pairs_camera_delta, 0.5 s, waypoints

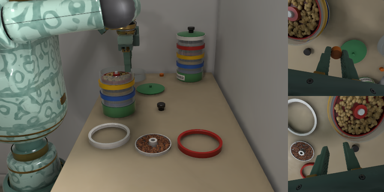R -57 -104 985, 4 91 40, 2 -40 92, 30. L -61 -172 1142, 4 91 41, -1 -41 91, 22. Base. Camera 1324, -4 -92 -40

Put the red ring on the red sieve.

R: position x=+78 y=+67 z=-80 rotation rx=+0.0 ry=+2.1 rz=+0.6 | L: position x=-42 y=+34 z=-91 rotation rx=-0.2 ry=-0.1 rz=+0.4 grip=-21 | base forward=+0 left=+0 turn_left=+0.0
